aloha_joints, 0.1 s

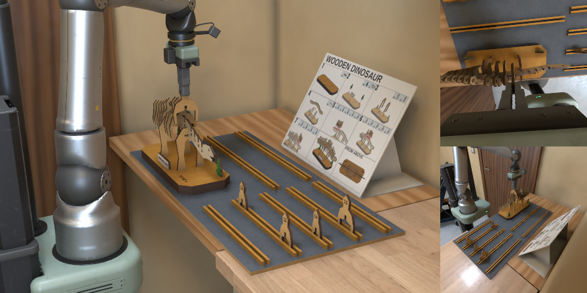R joints -48 4 -13 103 1 74 36, 378 247 241, 0 0 -100, -1 -100 0, 5. Torso joints 513. Base. Camera -283 -1441 750, 38 86 -34, 91 -42 -3
[-0.838, 0.068, -0.218, 1.793, 0.017, 1.284, 0.622, 0.05, 0.513, 0.000, 0.000, 0.000]

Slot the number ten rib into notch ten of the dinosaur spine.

[-0.836, 0.074, -0.215, 1.825, 0.017, 1.245, 0.620, 0.00, 0.513, 0.000, 0.000, 0.000]
